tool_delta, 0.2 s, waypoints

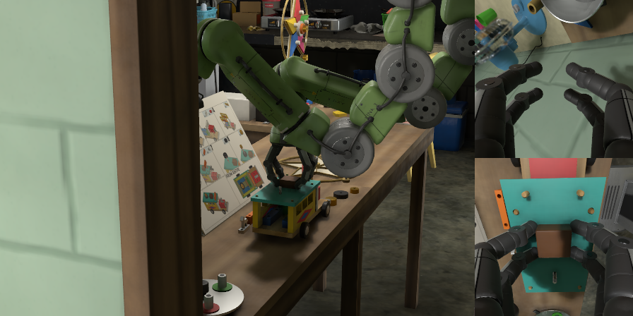R 122 557 1772, 0 100 0, 92 0 -40, 36, tips 19 -26 146, 18 26 146, -18 26 146, -18 -26 146. L -212 357 1442, -70 71 9, 39 50 -77, 27, tips 18 21 146, 18 -22 147, -18 -22 147, -18 21 147. Base. Camera 677, 0 27 96, 100 1 0

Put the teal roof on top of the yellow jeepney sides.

R499500501500500500507t500495500i500505500m500505500r500495500 L500500500500500500499t500500500i500500500m500501500r500501500 B500500500
